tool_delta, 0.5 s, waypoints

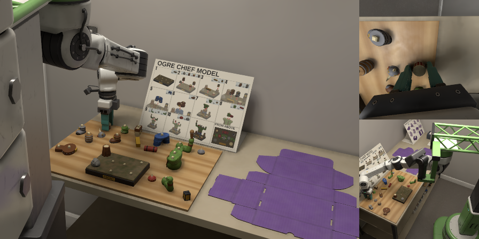R -241 785 1547, 0 100 -1, 18 1 98, 40. Base. Camera 1651, 3 43 90, 100 -7 0

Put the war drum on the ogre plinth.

R501500501499500500488 B500500500
